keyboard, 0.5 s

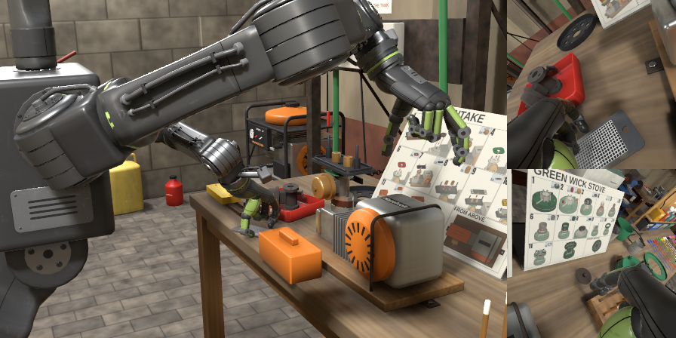R 255 211 864, 0 100 0, 85 0 -53, 96, tips 15 -9 124, 23 102 125, 6 103 125, -10 41 66, -21 39 60. L 1 472 1217, 0 100 0, -64 0 -77, 34, tips 14 -13 111, 16 -80 112, 6 -44 68, -10 -41 60, -22 -40 55. Base. Camera 474, -1 26 97, 100 4 0

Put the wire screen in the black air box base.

L> f1 s1 x5 thumb 0 -3 -2 index 0 4 -2 middle 0 0 -4 ring 0 0 -4 little 0 0 -3
